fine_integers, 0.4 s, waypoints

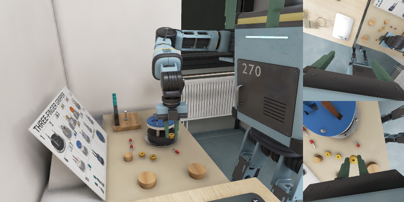R 405 -73 100, 0 0 -100, -97 25 0, 24. L 333 184 485, 1 0 -100, 0 -100 0, 110. Base. Camera 663 553 473, -26 -91 -33, -96 29 -4
40515,-7283,10007,19264,-24803,-9,2351,33337,18369,48480,-31410,16,-96,11000,0,0,0

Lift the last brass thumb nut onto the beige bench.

43377,-6003,5297,10610,-29605,-73,1759,33365,18387,48431,-31416,9,-76,11000,1,1,0
